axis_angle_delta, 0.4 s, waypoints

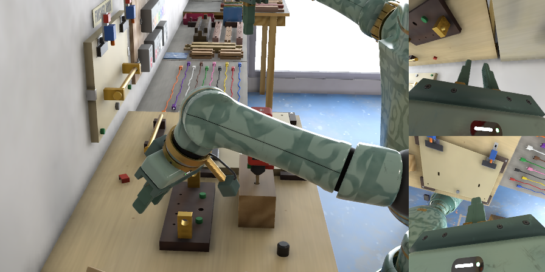R 438 -334 280, 0 1 -100, 42 -91 -1, 0. L 653 321 142, 46 -34 -82, 60 80 0, 26. Base. Camera 580 1144 593, -2 -92 -38, -100 2 0

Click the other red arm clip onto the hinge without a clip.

right position: 0.0 0.0 0.0; rotation: 0.27 -0.96 -0.08 0.1
left position: 0.0 0.0 0.0
base: 0.0 -0.5 6.5
